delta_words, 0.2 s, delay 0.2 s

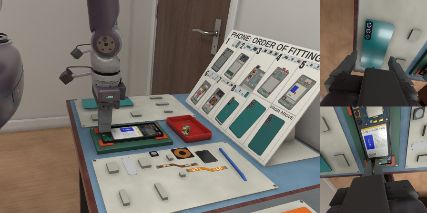R -116 328 638, -4 99 11, 36 12 -93, 10. L -158 320 858, 0 100 0, 39 0 -92, 94. Base. Camera 362, 3 38 92, 100 -8 0

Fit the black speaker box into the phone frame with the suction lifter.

R right 2 down 3 near 5 tipaway 7 tipleft 3 close 9 L up 1 near 1 tipaway 0 open 1 B500500500
